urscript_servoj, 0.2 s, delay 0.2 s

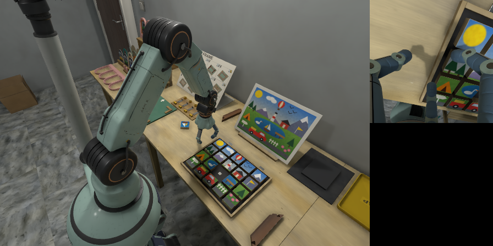R joints -15 32 115 -4 27 113, 420 114 73, 1 0 -100, -10 -100 0, 66, tips 0 -41 147, 36 20 146, -35 21 147. Torso joints 295. Base. Camera 0 -418 805, 36 63 -69, 85 -53 -4
servoj([-0.2545, 0.5500, 2.0069, -0.0643, 0.4655, 1.9787])
rq_move(137)
set_thumb([0.000, -0.041, 0.147])
set_index([0.036, 0.020, 0.146])
set_middle([-0.035, 0.021, 0.147])
set_torso([0.295])
set_base([0.000, 0.000, 0.0000])

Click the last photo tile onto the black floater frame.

servoj([-0.4766, 0.6122, 1.8780, -0.1057, 0.5463, 2.5655])
rq_move(136)
set_index([0.036, 0.021, 0.146])
set_middle([-0.035, 0.021, 0.146])
set_base([0.000, 0.000, -0.0001])
